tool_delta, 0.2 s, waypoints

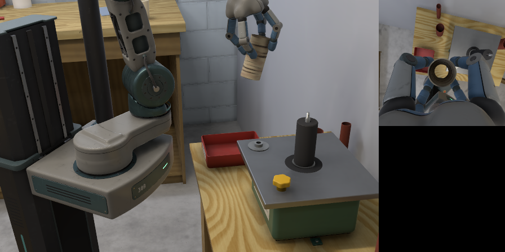R 170 313 1101, 28 96 2, -45 15 -88, 55, tips 0 -38 157, 38 0 157, 0 37 157, -38 0 157. Base. Camera 712, -2 44 90, 100 4 0

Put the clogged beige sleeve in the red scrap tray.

R444462503511487468485t500503499i494500498m500492498r507500498 B500500500
